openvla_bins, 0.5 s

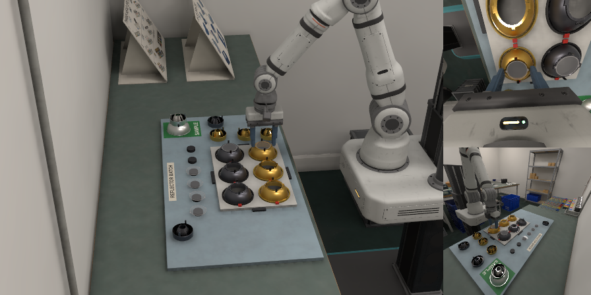R 133 -18 2045, 0 84 54, -99 6 -8, 56. Base. Camera 1166, 0 -84 -54

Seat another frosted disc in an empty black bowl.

121 121 120 128 121 123 149 128 128 128
